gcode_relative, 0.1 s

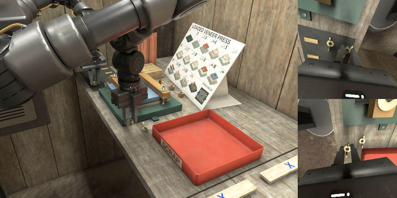R 379 -119 34, 0 0 -100, 99 16 0, 19. L 390 299 7, 0 0 -100, -100 1 0, 19. Base. Camera 94 -754 488, 43 77 -47, 87 -49 0

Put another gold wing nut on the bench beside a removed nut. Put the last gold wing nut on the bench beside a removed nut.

T1 G91 G1 X-0.6 Y-0.1 Z-15.8 A0.0 B0.0 C-1.6 S0.0
T2 G91 G1 X-0.9 Y-0.1 Z-4.3 A0.0 B0.0 C0.0 S0.0
